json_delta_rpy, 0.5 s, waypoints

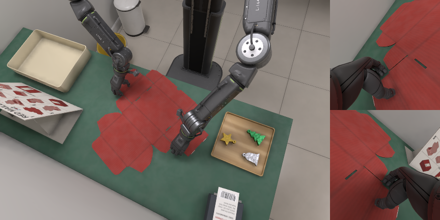R 494 -198 17, -13 5 -99, 92 -36 -14, 44, tips 13 11 105, 18 68 105, 3 67 105, -10 68 102, -23 70 92. L 638 164 17, -13 5 -99, -92 36 14, 44, tips 13 -11 105, 18 -68 105, 3 -68 105, -10 -68 102, -23 -70 92. Base. Camera 778 244 869, -29 -22 -93, -40 91 -9

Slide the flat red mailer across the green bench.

{"right": {"position": {"x": -14.9, "y": 2.0, "z": 0.0}, "rotation": {"roll": 0.0, "pitch": 0.0, "yaw": 3.5}, "thumb": {"thumb_x": 0.1, "thumb_y": -0.3, "thumb_z": 0.0}, "index": {"index_x": 0.0, "index_y": 0.2, "index_z": 0.0}, "middle": {"middle_x": 0.0, "middle_y": 0.1, "middle_z": 0.0}, "ring": {"ring_x": 0.0, "ring_y": -0.2, "ring_z": 0.0}, "little": {"little_x": 0.1, "little_y": -0.1, "little_z": 0.0}}, "left": {"position": {"x": -39.6, "y": 8.7, "z": -0.2}, "rotation": {"roll": -0.2, "pitch": 0.3, "yaw": 3.7}, "thumb": {"thumb_x": 0.1, "thumb_y": 0.2, "thumb_z": 0.0}, "middle": {"middle_x": 0.0, "middle_y": 0.6, "middle_z": 0.0}, "ring": {"ring_x": 0.0, "ring_y": 0.1, "ring_z": 0.0}, "little": {"little_x": 0.2, "little_y": 0.2, "little_z": -0.2}}, "base": {"forward": 0.0, "left": -0.1, "turn_left": 0.0}}
